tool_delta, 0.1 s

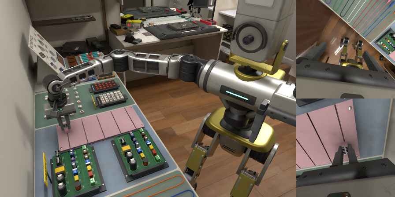R -350 611 670, 0 100 0, -92 0 -40, 15. L 265 313 274, 0 100 0, -75 0 66, 110. Base. Camera 639, 0 57 82, 100 0 0

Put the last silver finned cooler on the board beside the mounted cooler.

R502497495500500500485 L500500500 B500500500
